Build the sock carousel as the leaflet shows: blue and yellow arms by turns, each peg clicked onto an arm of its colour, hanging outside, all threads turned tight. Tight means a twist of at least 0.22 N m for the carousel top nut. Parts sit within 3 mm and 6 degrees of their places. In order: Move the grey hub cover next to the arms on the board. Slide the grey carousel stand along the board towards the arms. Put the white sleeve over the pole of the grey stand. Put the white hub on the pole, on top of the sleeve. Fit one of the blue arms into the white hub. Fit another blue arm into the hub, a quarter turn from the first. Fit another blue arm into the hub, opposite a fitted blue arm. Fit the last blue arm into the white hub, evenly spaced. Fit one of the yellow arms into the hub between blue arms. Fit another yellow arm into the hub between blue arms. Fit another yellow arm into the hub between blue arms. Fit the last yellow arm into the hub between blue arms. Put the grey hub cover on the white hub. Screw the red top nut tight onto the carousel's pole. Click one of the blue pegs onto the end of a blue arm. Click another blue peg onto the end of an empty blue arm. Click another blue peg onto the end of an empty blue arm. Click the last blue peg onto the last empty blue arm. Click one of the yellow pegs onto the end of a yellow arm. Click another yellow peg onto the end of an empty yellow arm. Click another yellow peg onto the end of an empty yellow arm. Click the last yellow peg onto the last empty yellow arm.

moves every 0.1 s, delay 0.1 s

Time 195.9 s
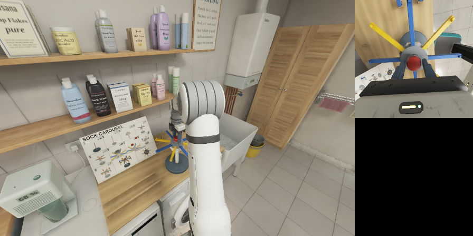C532 R499633401500600500561500421046e513532319

R500500500500447500500
R500499500500447500500
R500499500500448499500
R500500500500448499500
R500500500500447500500
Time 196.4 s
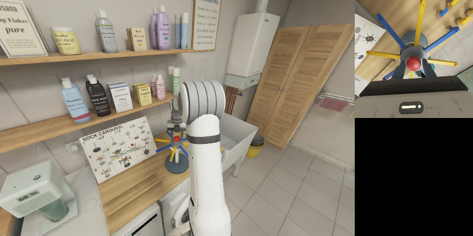C532 R499632401500600501600500508046e513532319

R500500500500447500500
R500500500500447500500
R500500500500447500500
R500500500500448499500
R500500499500448499500
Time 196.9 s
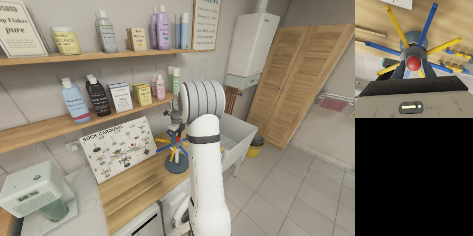C532 R499633401499600500547500588046e513532319

R500499499500459500500
R500499500500480500500
hold
hold
R500500500500500500483
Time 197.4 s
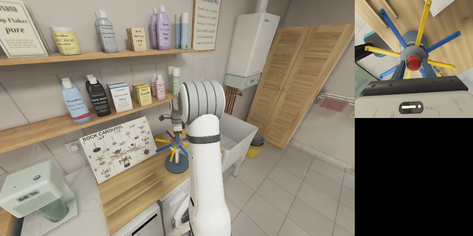C532 R499633401500600500492500600046e513532319

hold
hold
hold
R500500500500504500500
R500500500500522500500
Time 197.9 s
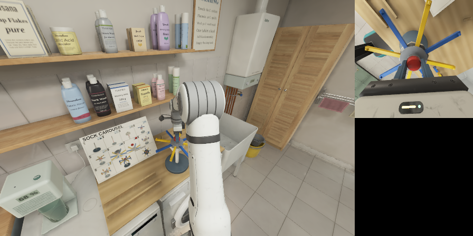C532 R499633401500600500492500600037e513532319

R500500500500541500500
R500500500500550500490
R500500500500551500500
R500500500500551500500
R499500500500552500500
